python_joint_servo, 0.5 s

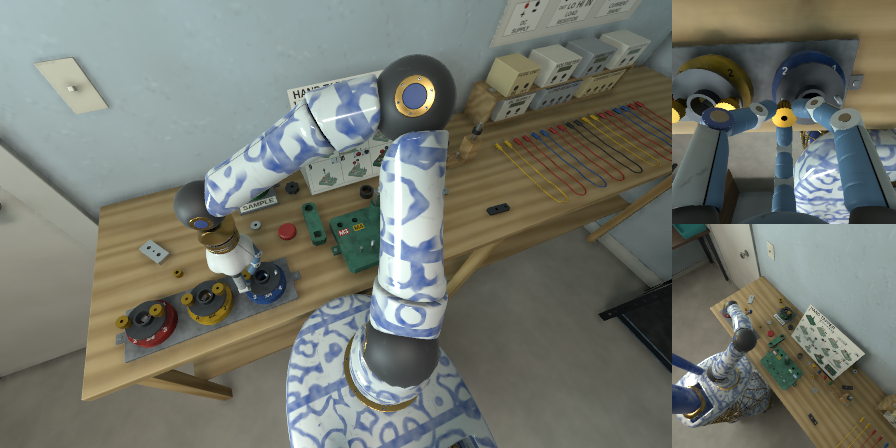R joints 30 38 86 126 -46 59 -156, 332 213 92, 1 1 -100, -54 -84 -1, 18, tips 0 -16 146, 15 8 147, -15 9 146. Torso joints 521. Base. Head -22 55. Camera 7 124 675, 53 -21 -82, -37 -93 0
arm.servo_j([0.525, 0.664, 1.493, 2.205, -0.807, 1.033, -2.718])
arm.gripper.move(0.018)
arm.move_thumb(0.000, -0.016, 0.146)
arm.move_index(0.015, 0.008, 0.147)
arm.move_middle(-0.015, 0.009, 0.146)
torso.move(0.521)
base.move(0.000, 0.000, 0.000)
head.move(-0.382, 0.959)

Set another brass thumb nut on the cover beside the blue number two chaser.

arm.servo_j([0.512, 0.668, 1.474, 2.213, -0.821, 1.018, -2.708])
arm.gripper.move(0.003)
arm.move_thumb(0.000, 0.003, 0.136)
arm.move_index(-0.012, -0.007, 0.128)
arm.move_middle(0.011, -0.006, 0.129)
